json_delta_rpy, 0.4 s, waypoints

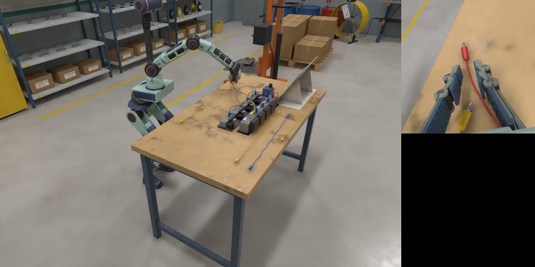R 524 403 48, -23 70 -68, 95 32 0, 24. Base. Camera 1190 -1734 944, -35 77 -53, 92 40 -2

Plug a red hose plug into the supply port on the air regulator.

{"arm": {"position": {"x": -17.6, "y": 39.2, "z": -6.6}, "rotation": {"roll": 0.0, "pitch": 0.1, "yaw": -1.8}}}
